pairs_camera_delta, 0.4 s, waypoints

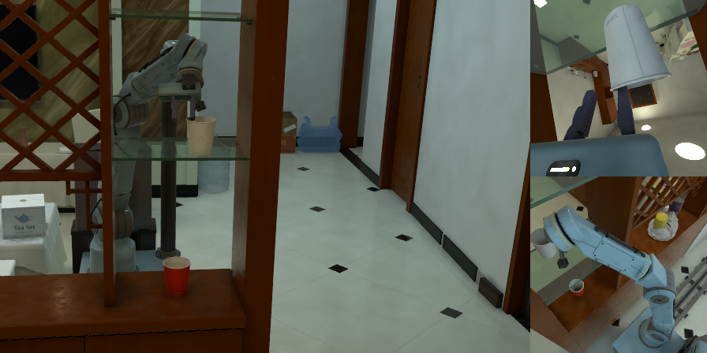R -185 -152 1704, 6 88 -47, 100 -5 3, 32. Base. Camera 1839, 5 -96 -29

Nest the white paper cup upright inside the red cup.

position x=-2 y=+7 z=-4 | base forward=+0 left=+0 turn_left=+0.0
